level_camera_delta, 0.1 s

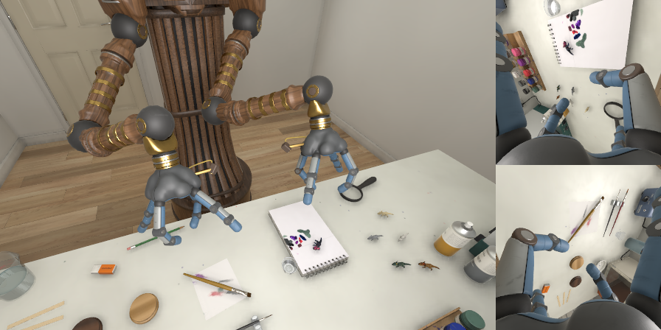R -151 519 337, 20 86 -46, -33 -38 -86, 53, tips 0 -37 167, 145 0 158, 0 36 167, -143 0 160. L 243 502 488, 17 86 -47, -79 41 46, 64, tips 0 42 174, 146 0 158, 0 -42 174, -146 0 158. Camera 650, 1 65 76, 100 -1 0

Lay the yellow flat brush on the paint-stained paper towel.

done
